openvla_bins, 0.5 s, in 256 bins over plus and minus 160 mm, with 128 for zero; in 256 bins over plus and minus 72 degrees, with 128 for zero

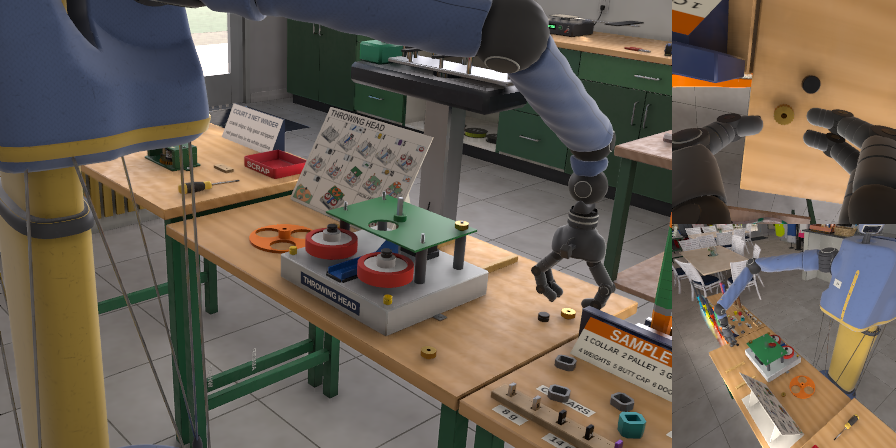R 503 167 1677, -3 93 36, -76 -26 60, 50, tips 0 -37 160, 15 36 161, -15 36 161. Base. Camera 1548, 3 -93 -36

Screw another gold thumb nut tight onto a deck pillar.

128 137 130 128 128 128 54 128 137 127 128 119 127 128 119 127 128 128 128
